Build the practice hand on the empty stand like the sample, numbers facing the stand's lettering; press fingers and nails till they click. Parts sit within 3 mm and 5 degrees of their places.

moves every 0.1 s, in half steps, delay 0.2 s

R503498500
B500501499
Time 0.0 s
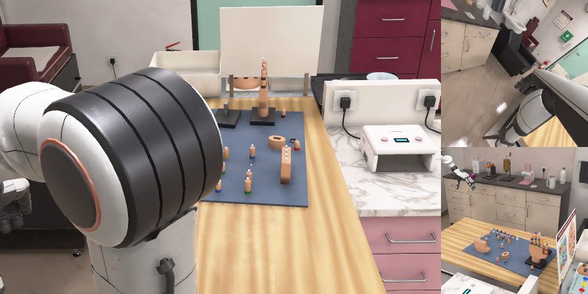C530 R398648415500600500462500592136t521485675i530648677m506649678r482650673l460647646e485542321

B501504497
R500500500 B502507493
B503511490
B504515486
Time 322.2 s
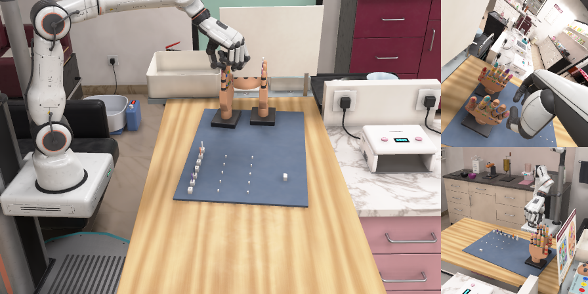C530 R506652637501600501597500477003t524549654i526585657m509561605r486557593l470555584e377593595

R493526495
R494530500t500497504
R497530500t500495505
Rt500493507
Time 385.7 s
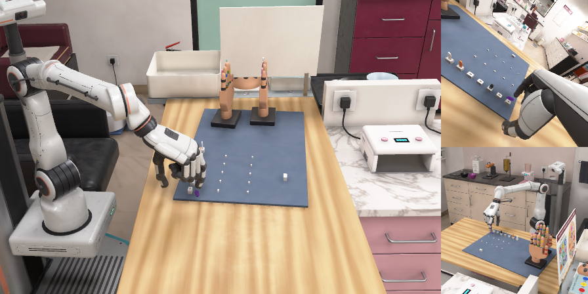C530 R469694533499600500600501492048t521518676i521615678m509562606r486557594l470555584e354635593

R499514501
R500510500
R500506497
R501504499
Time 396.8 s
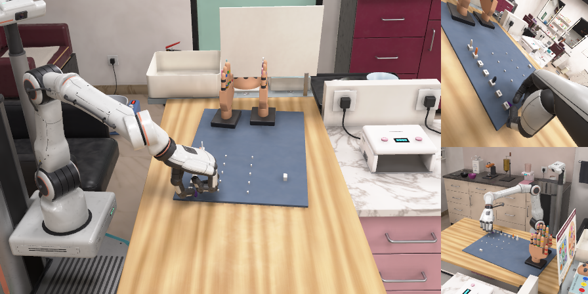C530 R480703530504600501593496536000t524551655i526580657m509561605r486557594l469556585e370635580

R517482504t500504500
R522484504t500504500
R524486506t500501499i500498499
R514490504t500502498i500497498m500500498r500500497l501500498
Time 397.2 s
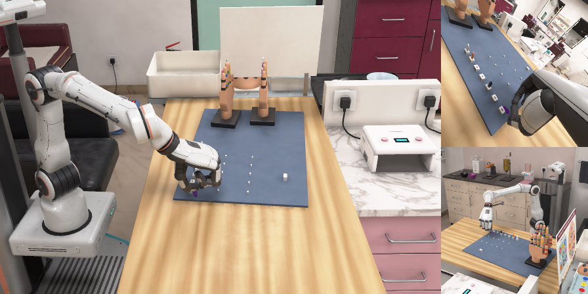C530 R483699531504600501593496536000t524555655i527575658m509561605r486557594l469556585e372636579

R504496502m500500496r500500496l501501496
Rm500500495r500500496
Rm500500496r500501496l500501497
Rm500500496r500501497l500500497
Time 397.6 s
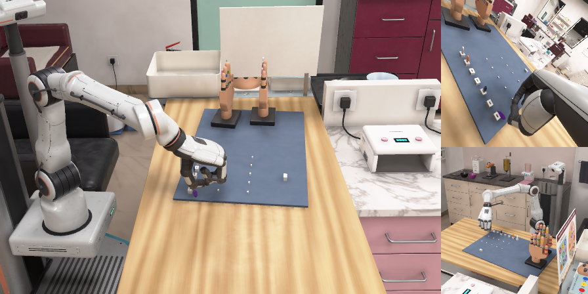C530 R487697531504600501593496536000t524556654i527574657m509562603r486557591l470556582e374636578

Rr500501497
hold
hold
R494500500t500501499i500499499
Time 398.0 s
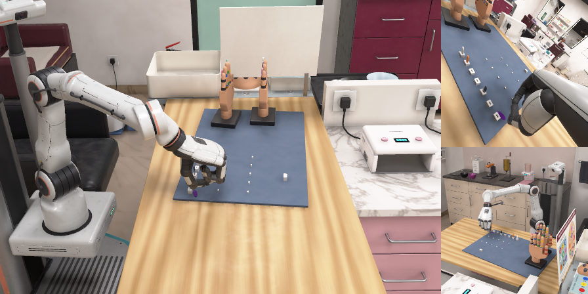C530 R487697531504600501593496536000t524556654i527574657m510562597r486558587l469557578e374636578

R489502499t500495500i499506500m499500503r500500503l501500502
R485504498t500488500i498514500m499502505r499501505l501499505
R480506496t500488500i498515500m499502505r499501505l500499506
R479506497t500492500m500500503r500500503l500500503
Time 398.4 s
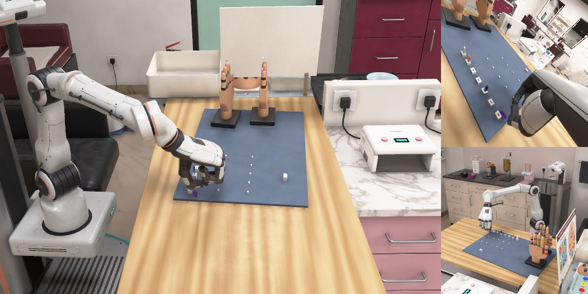C530 R485698531504600501593496536000t524553654i526578656m509562599r486558588l470556580e373636579

R482504498m500499502r500499502l500500502
R485504498m500499502
R486506496m500499502r500499501
R492506500
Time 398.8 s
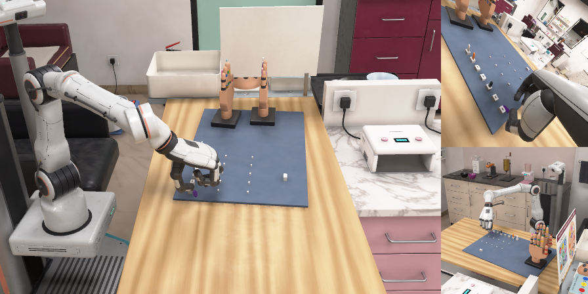C530 R481699530504600501593496536012t524543654i525590657m509562604r486558593l469556585e370635580

R496510501
R499516501
R500518500
R500516500
